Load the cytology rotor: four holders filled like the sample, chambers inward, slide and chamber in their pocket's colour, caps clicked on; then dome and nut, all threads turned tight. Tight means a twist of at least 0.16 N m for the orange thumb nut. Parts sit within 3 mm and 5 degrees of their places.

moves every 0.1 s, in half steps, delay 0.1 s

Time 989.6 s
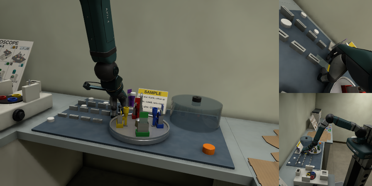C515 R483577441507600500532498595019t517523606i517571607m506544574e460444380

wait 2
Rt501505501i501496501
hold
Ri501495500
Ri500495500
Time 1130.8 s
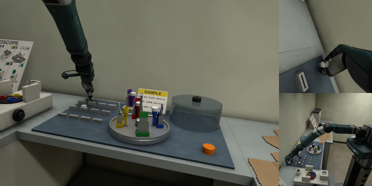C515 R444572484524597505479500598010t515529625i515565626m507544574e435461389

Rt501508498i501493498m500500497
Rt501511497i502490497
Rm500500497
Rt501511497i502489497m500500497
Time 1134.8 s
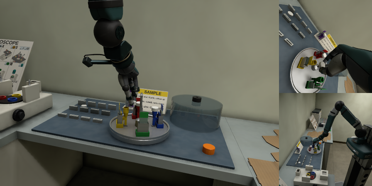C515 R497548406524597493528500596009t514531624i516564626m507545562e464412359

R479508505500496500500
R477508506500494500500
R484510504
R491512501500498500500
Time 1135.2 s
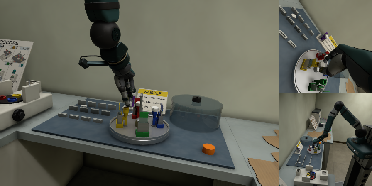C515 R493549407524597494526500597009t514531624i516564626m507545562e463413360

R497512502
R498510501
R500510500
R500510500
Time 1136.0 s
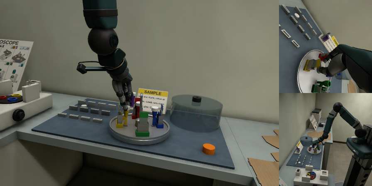C515 R492553408524597494525500597009t514531624i516564626m507545562e464416362

Rt502507498i501491497
Rt500503499i501498500
Rt499500500i500502501
Rt499498500i500504501
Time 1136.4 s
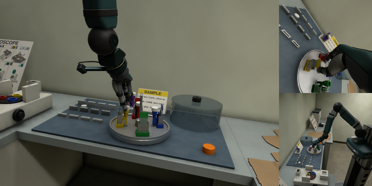C515 R492553408524597494525500597010t515529625i515563625m507545562e464416362

Rt499496500i500505500
Rt500493499i500507499m500499505
Rt500495500i500505500m500499506
Ri500502500
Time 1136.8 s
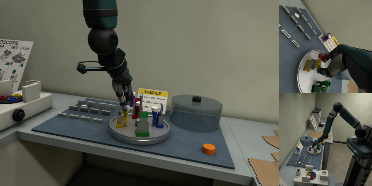C515 R492553408524597494525500597016t514526624i515569626m507545563e464416362

Rm499500506
Rm499500506
Rt501500500
hold
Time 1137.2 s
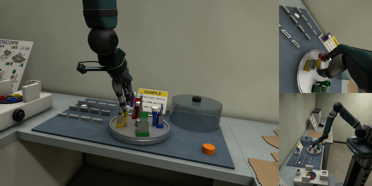C515 R492553408524597494525500597020t514522625i515571626m506544571e464416362

hold
R500488500496498501500t500504499i500496499m500500501
R500478503492496503500t501512497i501488497m500500499
R500484507477492509500t500505499i500495499m500500501
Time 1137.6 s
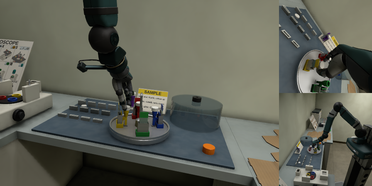C515 R492551408524597492524502597017t515524624i516569625m506543574e463415362

R501494514462486515500t501512497i501489497m500500498
R502502520452480519500t499495501i499505501m500500501
R501508522449478522500t500503500i500496500m500500499
R498510521449478525500t499493502i499506502m500500502
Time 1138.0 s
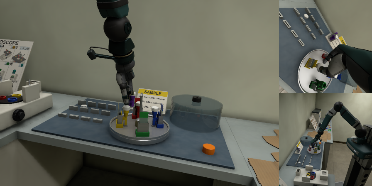C515 R492550410515593468511531594007t516531623i516563624m506543573e462414362

R497510517453480524500m500500501
R499512513464484519500
R499516508477490512500
R498516504489496505500
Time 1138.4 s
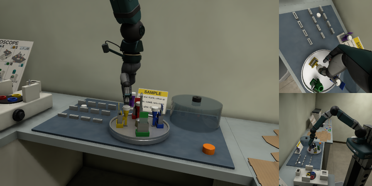C515 R492553413508582443492558581013t515527624i515566625m506543574e464425369

R498516501497498502500
R500516500
R498518501
R498518504t501502500
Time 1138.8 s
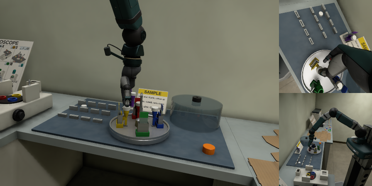C515 R491555413507580440490560579017t514523625i515566625m506543574e465430371

R499520506t502505500
R499522506t502509499
R498524504t503513499
R498522501t503517498
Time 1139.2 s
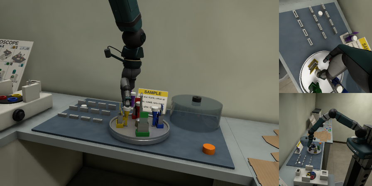C515 R491557415507580440490561579026t513514625i515566625m506543574e465432372

Rt504521498
Rt505525497
Rt505528496
Rt505530495
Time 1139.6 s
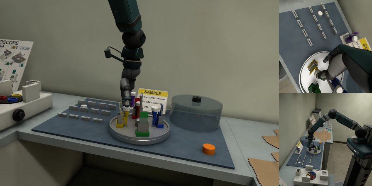C515 R491557415507579440490561579027t514513625i515566625m506543574e465433373

Rt504532495
Rt504533494
Rt504534493
Rt505535492
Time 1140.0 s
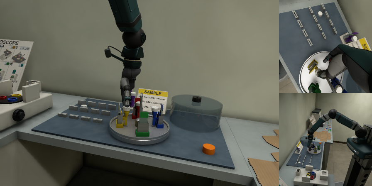C515 R491557415507579439490561579023t514517625i515566625m506543574e465433373

Rt505536491
R499522496t506534491i500504500
R500506490
R500486483t506534490
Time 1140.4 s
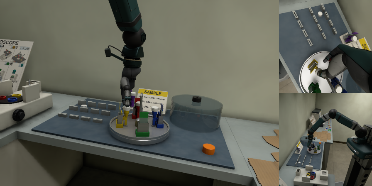C515 R491556415507579439489561578021t514520625i516568625m506543574e465433373

R485464496506496495500
R464448519511488495500
R440454543514482492500t500494502
R423474561517476493500t497477507
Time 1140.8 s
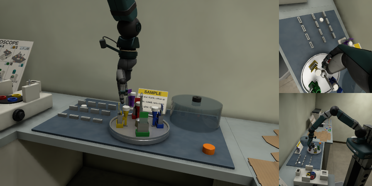C515 R487548417513582444486557581000t519551616i516570625m506543574e462425370

R416490568517474493500t496474507
R413500568519472492500t497481504
R413502568521470492500
R413502568521470492500
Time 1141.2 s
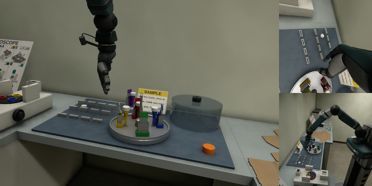C515 R470546431527587459473548584016t515526624i516570625m506543574e450421373

R413510568520472493500
R418520567520474493500
R428540557516476496500
R440558546514480495500
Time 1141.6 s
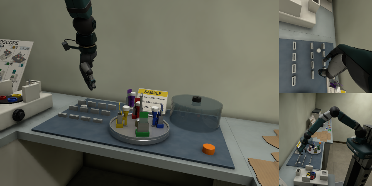C515 R453549446538590478458538583019t515523624i516570625m506543574e440423377

R462564530510486497500
R482556513506494498500
R494534502504498499500
R497514500
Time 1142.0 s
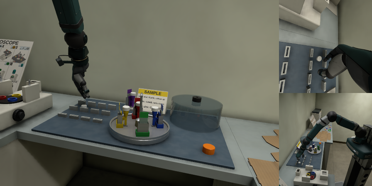C515 R446561452542590487452534581019t515523624i516570625m506543574e435433382

hold
hold
hold
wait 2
R499508498
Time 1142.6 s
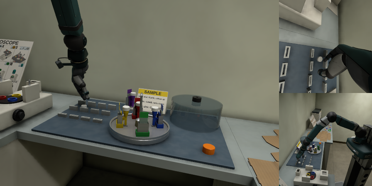C515 R446562452542590488452533581019t515523624i516570625m506543574e435435383

R499518498
R499524498
R500522500
R503518498
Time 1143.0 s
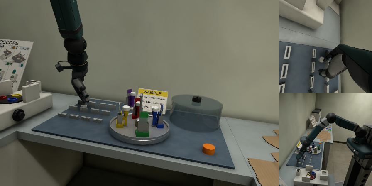C515 R446566452542590488452533581019t515523624i516570625m506543574e435437384

R509512499
R516508496499500498500
R520504493
R523504491499500498500
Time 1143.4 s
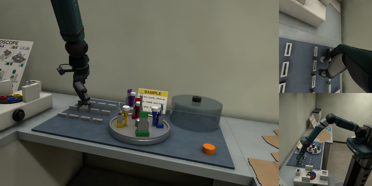C515 R448568451542590488452534581018t515523624i516569625m506543574e436439384

R523502491i499502501
R525502490499500498500
R525502490
R523504491499500498500
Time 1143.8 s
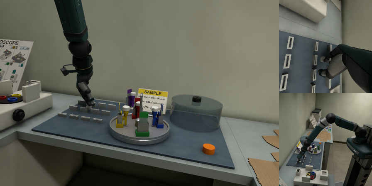C515 R452568450543589488452534581018t515523624i515570625m506543574e438438384

R524504492i500502500
R526504491499500498500
R526504491
R526504491499500498500
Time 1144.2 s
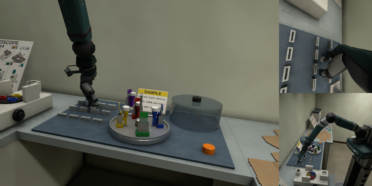C515 R457568448544589487453535581018t515523624i515569625m506543574e441438383

R526502491i500503501
R525502490499500498500
R525504490i500503501
R525504490499502498500
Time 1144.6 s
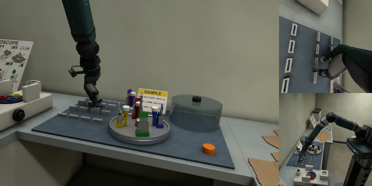C515 R461567447545588487453536581018t515523624i515570626m506543574e443437383

R526504491
R527504490499500498500
R527504490i499503500
R525504490499500498500
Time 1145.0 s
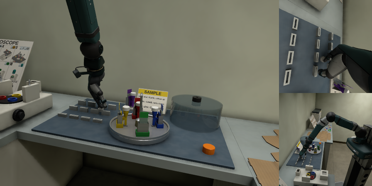C515 R466567445546588487454536581019t515523624i515570626m506543574e446437382

R525504490
R526504491497500500500i500503500
R526504491497500500500
R525504490499500498500
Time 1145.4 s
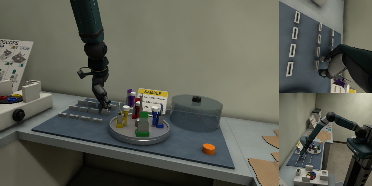C515 R470567444547587486455537581019t515523624i515570625m506543574e448437381

R525504490499500498500
R526504489
R526504491499500498500
R526504491499500498500
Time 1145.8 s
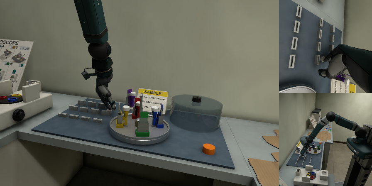C515 R475567442548586486456538581019t515523624i515571625m506543574e450437381

R526504491i500502501
R526504489497500500500
R525504490497500500500
R523504491499500498500
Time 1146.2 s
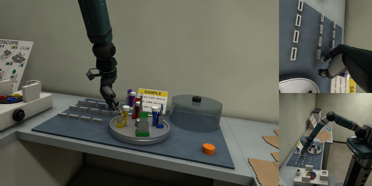C515 R480567440549586485456539581019t515523624i515570625m506543574e453437380

R521504492
R515504494
hold
hold
